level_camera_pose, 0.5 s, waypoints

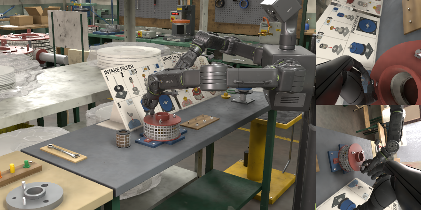R 108 383 1815, -52 84 15, -27 0 -96, 72, tips 13 -3 104, 18 82 105, 4 81 105, -11 82 102, -23 82 89. L -29 522 1651, -21 98 -2, 11 0 -99, 3, tips 15 -27 91, 16 -48 92, 6 -38 54, -9 -35 48, -19 -35 44. Base. Camera 614, 0 28 96, 100 -1 0
R527596704448584515473500404072t500500500i500500500m500500500r500500500l500500500 L493630663479598498511500401003t500500500i500500500m500500500r500500500l500500500 B500500500

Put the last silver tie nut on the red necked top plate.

Rt500499500i500500499m500501500r500499500 L493631663481598509456500410000t501492496i501508495r500499500l500500499
